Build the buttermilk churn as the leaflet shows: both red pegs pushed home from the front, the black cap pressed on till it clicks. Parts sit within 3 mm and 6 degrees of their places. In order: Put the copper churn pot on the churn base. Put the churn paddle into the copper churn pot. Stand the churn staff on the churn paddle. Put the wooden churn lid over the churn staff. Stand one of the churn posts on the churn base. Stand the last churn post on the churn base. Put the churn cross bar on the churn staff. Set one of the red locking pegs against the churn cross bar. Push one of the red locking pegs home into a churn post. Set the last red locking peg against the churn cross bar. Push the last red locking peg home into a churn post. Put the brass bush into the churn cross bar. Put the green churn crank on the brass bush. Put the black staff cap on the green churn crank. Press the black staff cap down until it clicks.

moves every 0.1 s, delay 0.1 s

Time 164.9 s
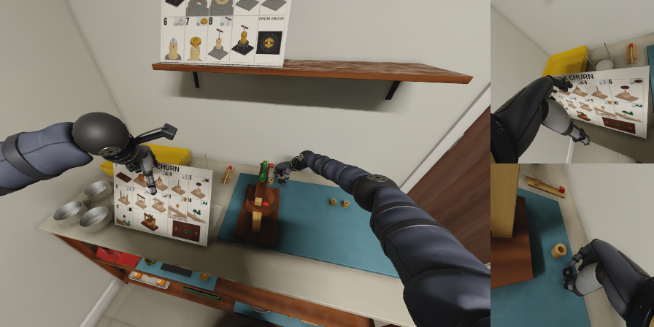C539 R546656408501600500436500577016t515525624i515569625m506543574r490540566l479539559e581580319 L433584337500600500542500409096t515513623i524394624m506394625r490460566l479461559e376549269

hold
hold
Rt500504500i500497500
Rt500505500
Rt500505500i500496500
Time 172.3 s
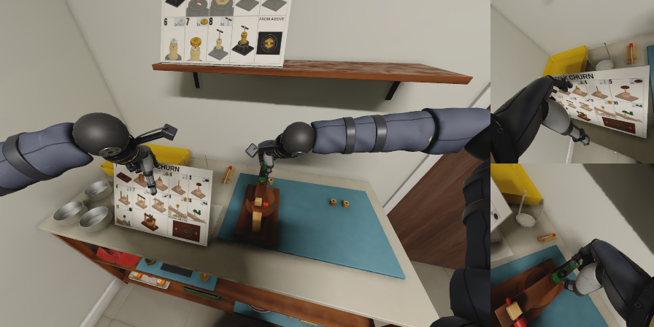C539 R516593359496599513468486594016t515525624i515569625m506543574r490541566l479539560e603532307 L433585337500600500542500409096t515513623i524394624m506394625r490460566l479461559e376549270

R500498499505500502500
hold
R500500500501500500500
hold
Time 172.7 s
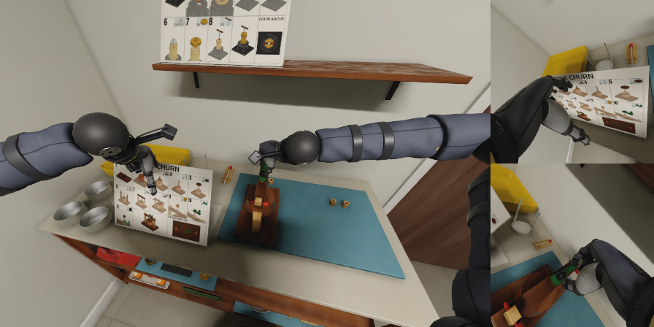C539 R516592359493597521469478592016t515525624i515569625m506543574r490541566l479539560e605533306 L433585337500600500542500409096t515513623i524394624m506394625r490460566l479461559e376549270

hold
Rt505502500i500504501m500500501
Rt528513498i500521500m499501514r500499504l500500501
Rt547533486i501549491m497530546r498509534l500500514
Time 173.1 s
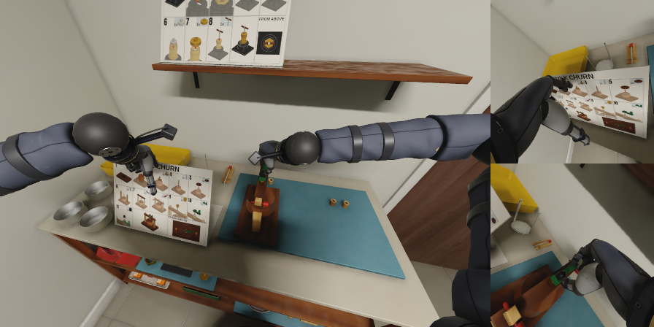C539 R516592359493597522469477592016t516525624i515570625m506543574r490541566l479539560e605533306 L433585337500600500542500409096t515513623i524394624m506394625r490460566l479461559e376549270

Rt546551469i505559479m496582544r493551554l493523540
Rt520559457i508545478m499601513r493595531l481566536
Rt495548462i509523483m501575485r495588500l481577512
Rt487528478i507509492m502531482l486555488
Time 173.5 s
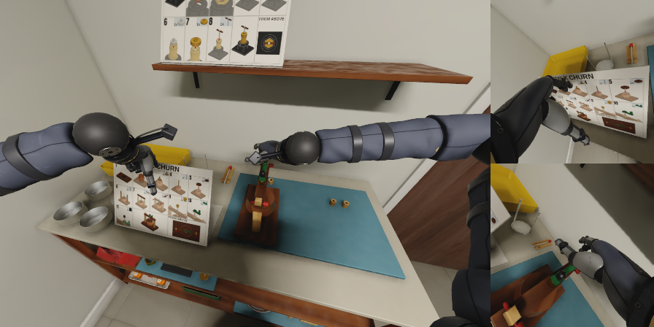C539 R516592359493597522469477592034t570584589i521635606m503632619r483611620l466582605e605533306 L433585337500600500542500409096t515513623i524394624m506394625r490460566l479461559e376549270

Rt494509492i502500500m501506495l497517491
Rt497494506i495478517m499479512r500495503l499504497
Rt493478513i491445527m499432515r502456516l502484509
Rt482464513i493422519m501404482r505414496l511442507
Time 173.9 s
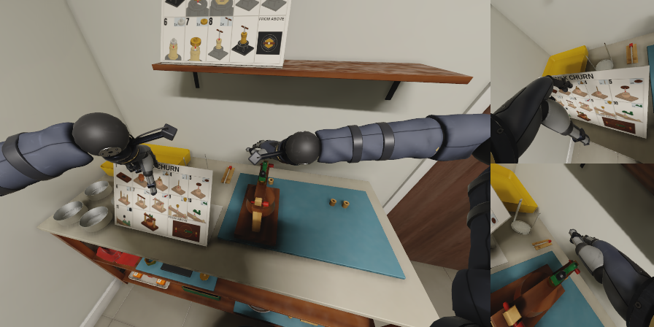C539 R516592359493597522469477592023t560600576i524633607m504642612r483637605l459616592e605533306 L433585337500600500542500409096t515513623i524394624m506394625r490460566l479461559e376549270

Rt470456501i498433505m503425455r506416459l518426478
Rt473465494i500462497m502466455r505452447l515446459
Rt482478493i501486497l510481466
Rt491490496i500496499m500499493l503498487
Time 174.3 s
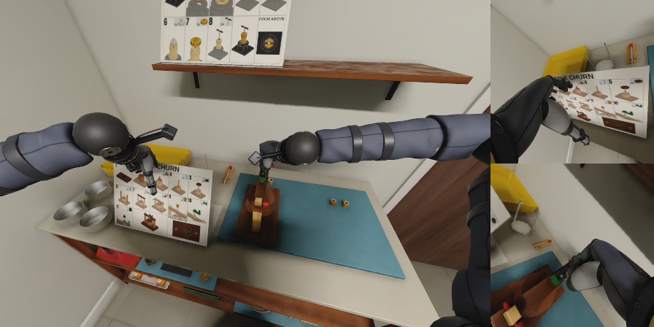C539 R516592359493597522469477592000t531555585i517553626m506545581r490541577l475540576e605533306 L433585337500600500542500409096t515513623i524394624m506394625r490460566l479461559e376549270

Rt496498498i501496499l501500495
R500501500t497498499i500498499l500501496
R500503500
R500505500
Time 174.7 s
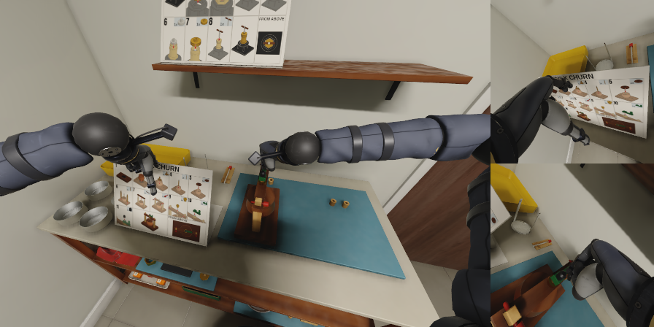C539 R516593359493597522469477592000t522545581i517547624m506544575r490540567l478539560e605533306 L433585337500600500542500409096t515513623i524394624m506394625r490460566l479461559e376549270

R500505500
R500505500
R500506500i500502501
R500506500
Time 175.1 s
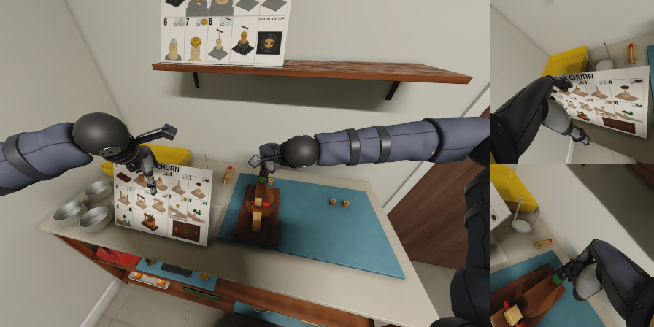C539 R516595359493597522469477592000t521544581i518546624m506544575r490540567l478539560e605535306 L433585337500600500542500409096t515513623i524394624m506394625r490460566l479461559e376549270

R500506499
R500508499
R501511499i499502501
R501513499
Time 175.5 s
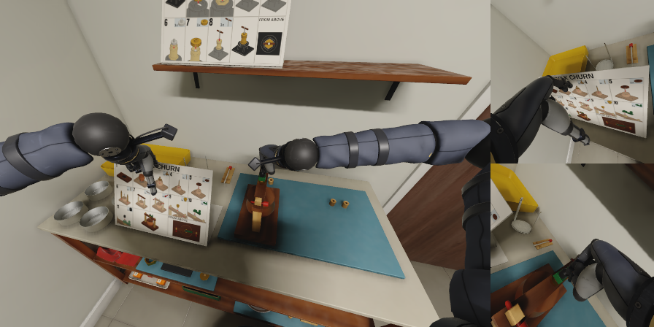C539 R516596359492597523469476592000t521544581i518547624m506544575r490540567l478539560e605536307 L433585337500600500542500409096t515513623i524394624m506394625r490460566l479461559e376549270

R502516499
R502516500
R502516500i499502501
hold
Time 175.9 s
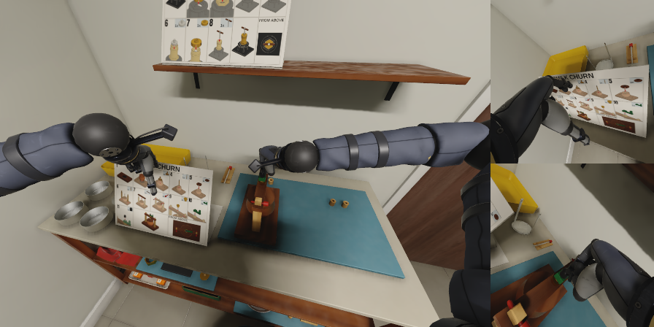C539 R516596359491597524469475592000t521544581i517548624m506544575r490540567l478539560e605537308 L433585337500600500542500409096t515513623i524394624m506394625r490460566l479461559e376549271

hold
Ri500499500
hold
Ri500498499
hold
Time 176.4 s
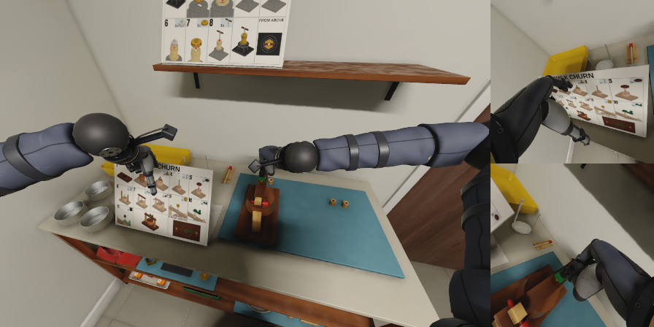C539 R516596359491597524469474592000t521544581i517550625m506544575r490540567l478539560e605537308 L433585337500600500542500409096t515513623i524394624m506394625r490460566l479461559e376549271

hold
hold
R502510501
R502505501e498495500
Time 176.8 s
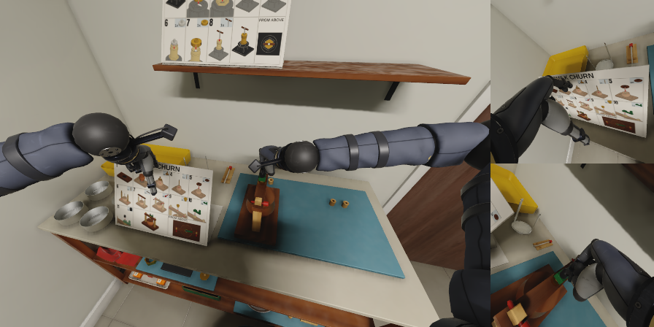C539 R516596359491597524469474592000t521544581i517547624m506544575r490540567l478539560e605537308 L433584337500600500542500409096t515513623i524394624m506394625r490460566l479461559e376549270

R502500501
R501495500
R501490500
R500488500i500502501
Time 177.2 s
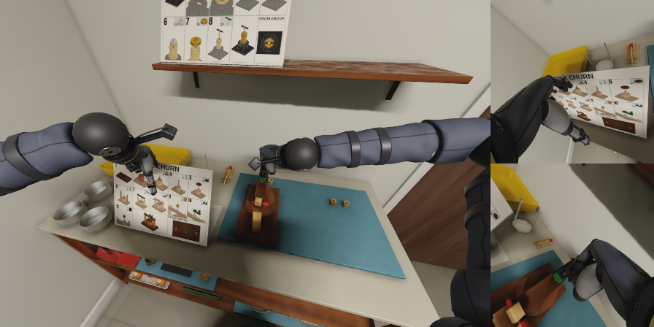C539 R517595358493597522469477592000t521544581i518546624m506544575r490540567l478539560e605535306 L433585337500600500542500409096t515513623i524394624m506394625r490460566l479461559e376549269

R500492499
hold
hold
hold
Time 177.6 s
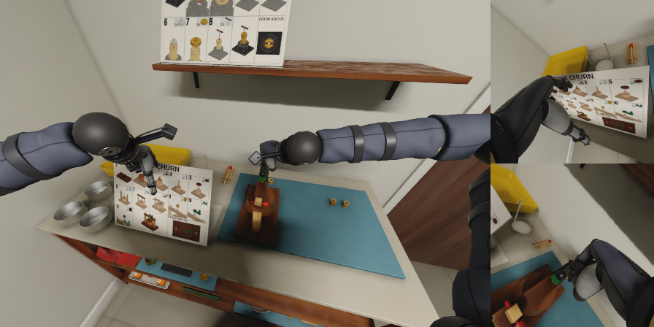C539 R517592358493597522469477592000t521544581i518548625m506544575r490540567l478539560e605533306 L433584337500600500542500409096t515513623i524394624m506394625r490460566l479461559e376549270

hold
R500492500
R500484500
R500482500
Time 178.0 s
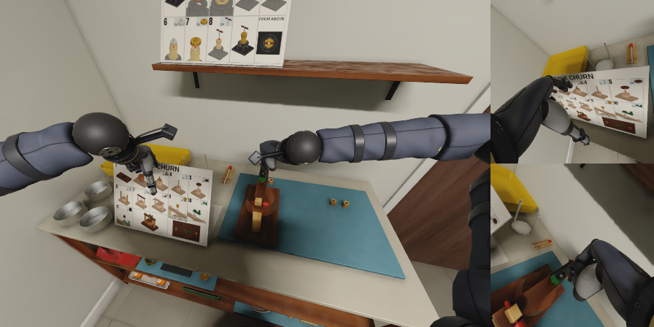C539 R517592358493597522469477592000t521544581i518548625m506544575r490540567l478539560e605533305 L433585337500600500542500409096t515513623i524394624m506394625r490460566l479461559e376549270

R500485500
R500491500
hold
hold
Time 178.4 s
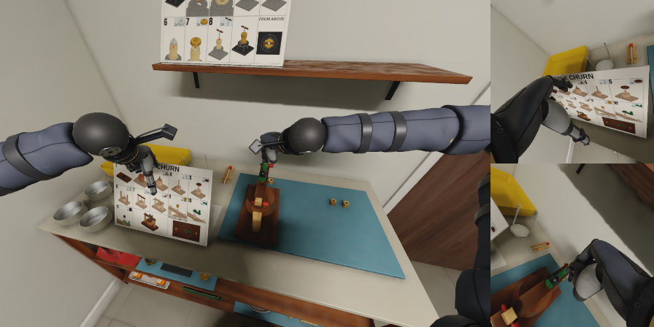C539 R517584358493597522469477592000t521544581i518548625m506544575r490540567l478539560e606530304 L433585337500600500542500409096t515513623i524394624m506394625r490460566l479461559e376549270

hold
Rt500500502i499503501
Rt499498518i498517504
Rt497481538i497537504
Rt495458540i498543501
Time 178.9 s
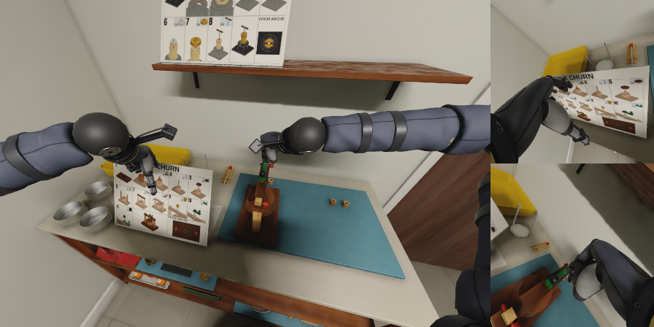C539 R517584358493597522469477592000t521544586i517553626m506544575r490540567l478539560e606530304 L433585337500600500542500409096t515513623i524394624m506394625r490460566l479461559e376549270

Rt496449523i500540495l501500500
hold
Rt499482498
Rt499493498
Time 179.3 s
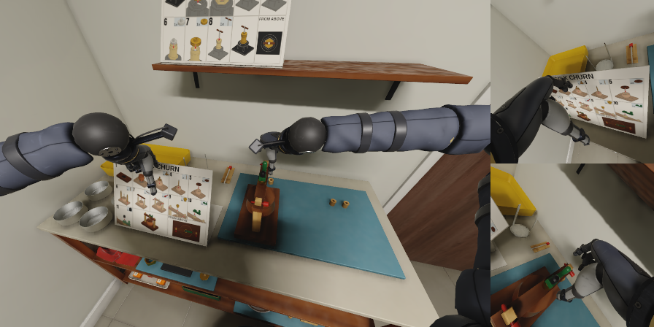C539 R517584358493597522469477592063t516495625i515602625m506544575r490540567l479539560e606530304 L433585337500600500542500409096t515513623i524394624m506394625r490460566l479461559e376549270

hold
Rt500508501i500490502
Rt500517501i500481502
Rt500516501
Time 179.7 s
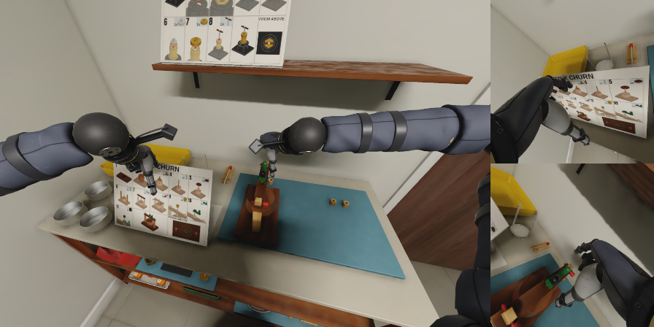C539 R517584358493597522469477592068t515490623i515603624m506544575r490540567l479539560e606530304 L433585337500600500542500409096t515513623i524394624m506394625r490460566l479461559e376549270

Rt500513500i500488500
Rt500514500i500488500
Rt500515500i500488500
Rt500512500i500488500
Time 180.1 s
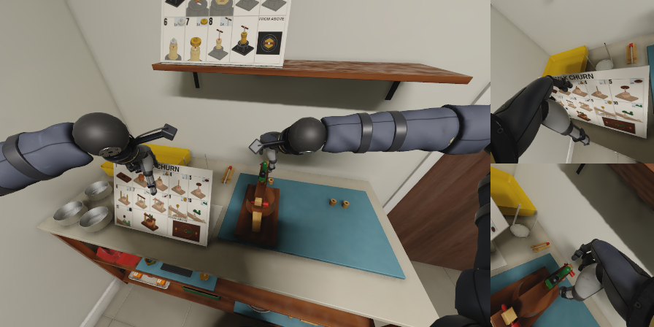C539 R517584358493597522469477592038t515510624i515583625m506544575r490540567l479539560e606530304 L433585337500600500542500409096t515513623i524394624m506394625r490460566l479461559e376549270

Rt500509500i500495500
Rt500501500i499495500
Rt500502500i499496500
Ri500496499r500500499
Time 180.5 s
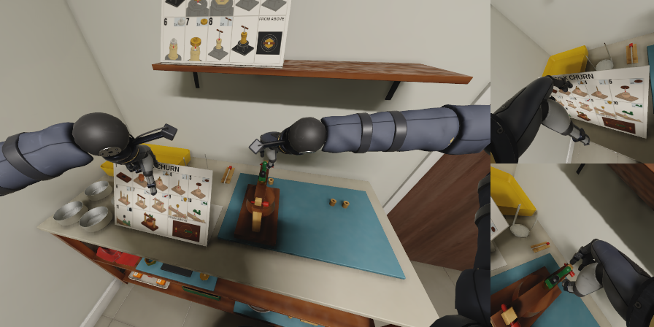C539 R517584358493597522469477592020t515523624i515572626m506543574r490540567l479539560e606530304 L433585337500600500542500409096t515513623i524394624m506394625r490460566l479461559e376549270

Rt501514497i502486497m500500498r500500497l500500498
Rt500502500i500497500m501500500r500500499l500500499
Rt501509498i501491498m500500498r500500499l500500498
Rt500495501i499506501m500500501r500500501l500500501
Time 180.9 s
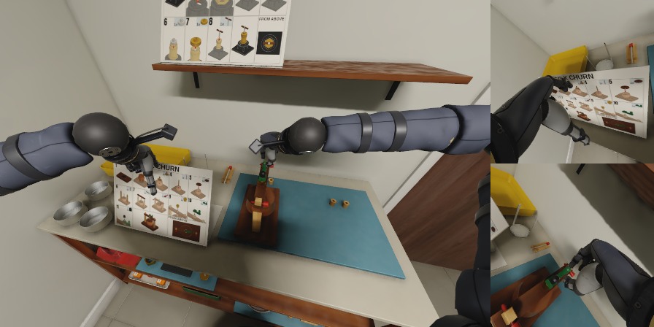C539 R517584358493597522469477592008t515530623i516562624m506543573r490540565l479539559e606530304 L433585337500600500542500409096t515513623i524394624m506394625r490460566l479461559e376549270

Rr500500501
hold
hold
hold
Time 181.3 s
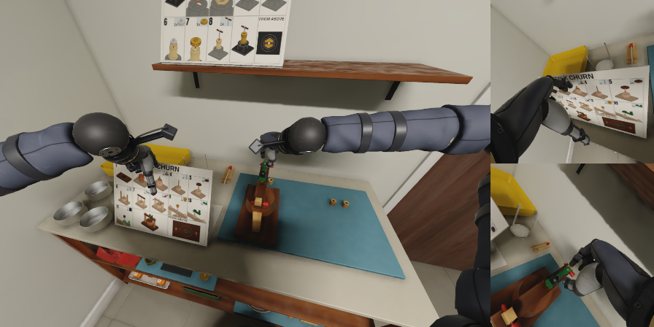C539 R517584358493597522469477592015t515525624i515568625m506543574r490540566l478539560e606530304 L433585337500600500542500409096t515513623i524394624m506394625r490460566l479461559e376549270

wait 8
R500501500498500499500
R499502501497500499500
R499502502497500499500e496495501
R499503501496500499500
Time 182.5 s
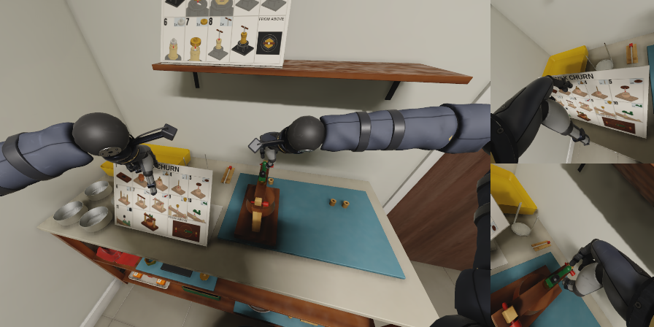C539 R516585358494598519469480593015t515525624i515568625m506543574r490540566l478539560e605530304 L433585337500600500542500409096t515513623i524394624m506394625r490460566l479461559e376549270

R499502501496500499500
R500502501497500499500
R500503501497500499500
R500503501496500499500
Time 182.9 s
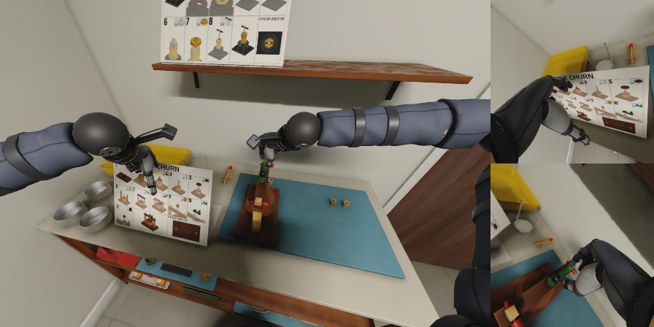C539 R516586359495599514469485594015t515525624i515568625m506543574r490540566l478539560e603529305 L433585337500600500542500409096t515513623i524394624m506394625r490460566l479461559e376549270

R499502501496500499500
R499502501497500498500
R499503501497500498500
R499503501496500499500
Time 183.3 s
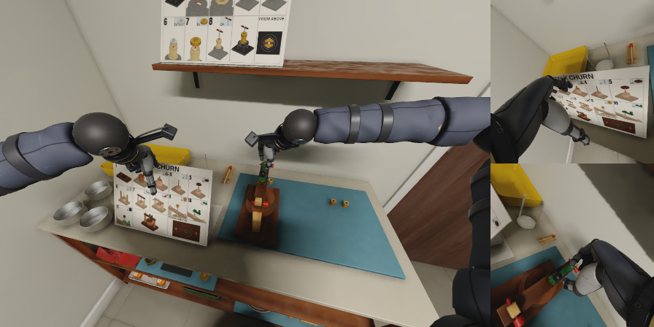C539 R516587359497600509468491594015t515525624i515568625m506543574r490540566l478539560e602528306 L433585337500600500542500409096t515513623i524394624m506394625r490460566l479461559e376549270

R500502501496500499500
R500502502497500499500
R499503501497500499500
R499505501497500499500
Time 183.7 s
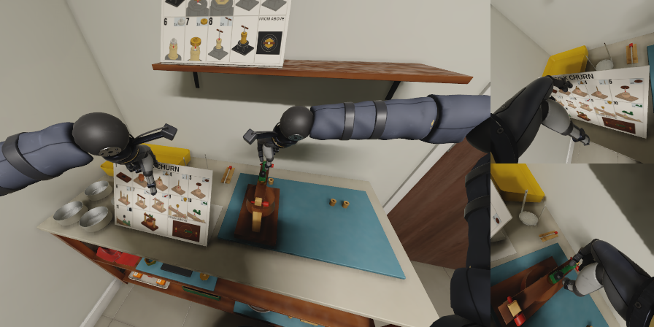C539 R516588359499600504468496595015t515525624i515568625m506543574r490540566l478539560e600528307 L433585337500600500542500409096t515513623i524394624m506394625r490460566l479461559e376549270

R500508501
R500512500499500500500
R500515499
R500515500
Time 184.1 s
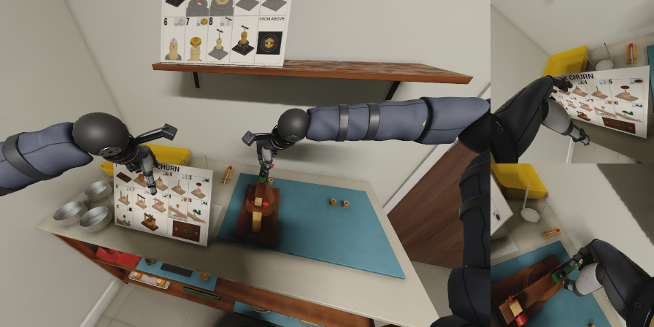C539 R516592360500600500468500595015t515525624i515568625m506543574r490540566l478539560e599529308 L433585337500600500542500409096t515513623i524394624m506394625r490460566l479461559e376549270

R500515500e499503502
R500513500
R500507500
hold
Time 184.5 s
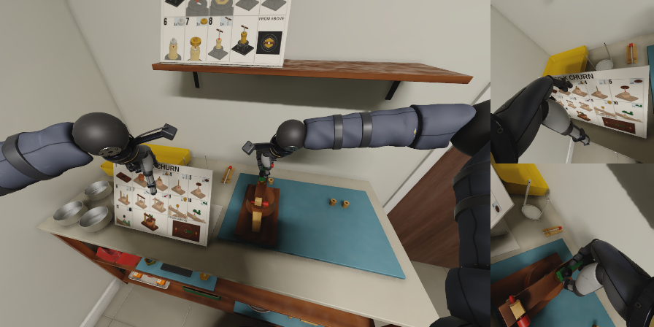C539 R516598360500600500468500595015t515525624i515568625m506543574r490540566l478539560e598531310 L433584337500600500542500409096t515513623i524394624m506394625r490460566l479461559e376549269

hold
Rt500504500i500497500
Rt500505500i500496500
hold
Rt500504500i500496500
